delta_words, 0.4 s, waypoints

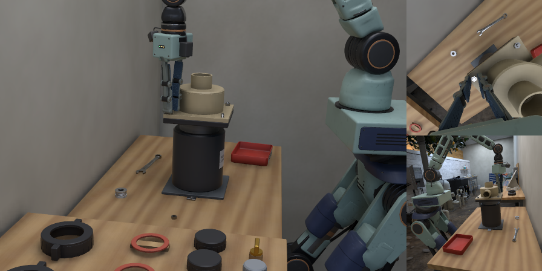R -69 321 1361, 0 100 0, 53 0 85, 20. Camera 571, 1 28 96, 100 -4 0

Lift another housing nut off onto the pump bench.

R right 0 cw 50 close 1
